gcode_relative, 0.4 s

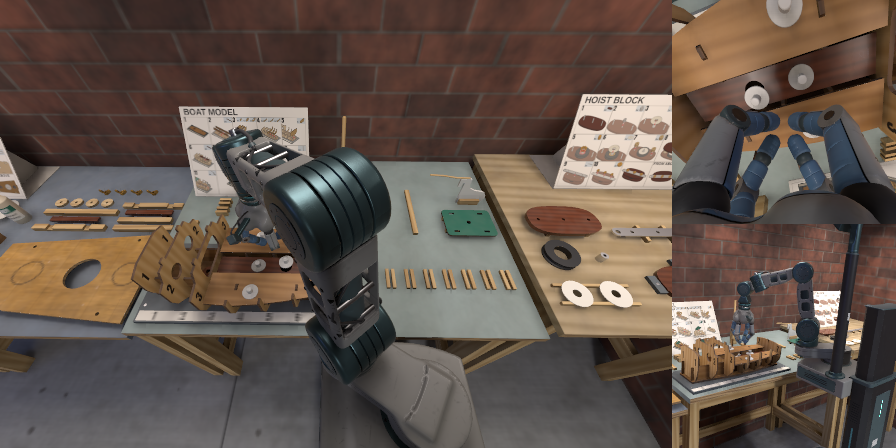R 416 333 105, 5 -1 -100, 89 45 4, 21, tips 0 -20 157, 20 0 157, 0 20 158, -20 0 158. Base. Head 0 52. Camera 16 164 665, 62 0 -78, 0 -100 0

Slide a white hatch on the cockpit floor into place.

G91 G1 X-29.9 Y-29.3 Z2.5 A-0.6 B-1.7 C14.3 S20.3
